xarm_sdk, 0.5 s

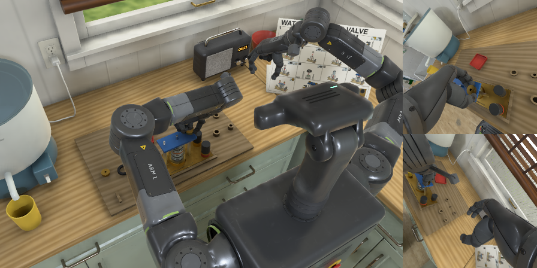R 458 -293 302, 0 -1 -100, 85 52 0, 52, tips 15 13 124, 24 80 125, 6 81 125, -10 40 66, -22 39 60. L 469 -38 153, -2 0 -100, -68 -73 1, 19, tips 15 -30 124, 24 -64 125, 6 -66 125, -10 -40 59, -21 -39 53. Base. Camera -178 337 994, 55 -36 -75, -50 -87 5
right.set_servo_cartesian([458.4, -292.5, 302.0, -179.8, 0.6, 121.6])
right.set_gripper_position(463)
right.move_thumb(15.2, 13.3, 124.2)
right.move_index(23.6, 80.5, 125.5)
right.move_middle(6.0, 80.7, 125.0)
right.move_ring(-10.1, 40.0, 65.9)
right.move_little(-21.6, 38.9, 59.6)
left.set_servo_cartesian([469.1, -37.9, 152.9, 179.5, 0.7, -42.8])
left.set_gripper_position(172)
left.move_thumb(14.8, -30.4, 124.1)
left.move_index(23.7, -64.2, 125.1)
left.move_middle(5.9, -65.5, 124.8)
left.move_ring(-9.6, -39.9, 58.6)
left.move_little(-21.1, -39.1, 53.0)
base.move(0.0, 0.0, 0.0)

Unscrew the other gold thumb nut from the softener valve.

right.set_servo_cartesian([458.3, -292.1, 301.6, -179.8, 0.6, 121.6])
right.move_thumb(15.3, 13.7, 124.2)
right.move_index(23.7, 80.0, 125.6)
right.move_middle(6.0, 80.3, 125.2)
right.move_ring(-10.1, 40.1, 65.8)
right.move_little(-21.4, 38.9, 59.7)
left.set_servo_cartesian([469.0, -36.6, 152.5, 180.8, 0.6, 19.5])
left.set_gripper_position(57)
left.move_thumb(15.0, -30.8, 124.1)
left.move_index(23.7, -64.3, 125.1)
left.move_middle(5.9, -65.1, 124.7)
left.move_ring(-9.7, -40.5, 57.6)
left.move_little(-21.3, -40.0, 52.5)
base.move(-0.1, 0.1, 0.0)
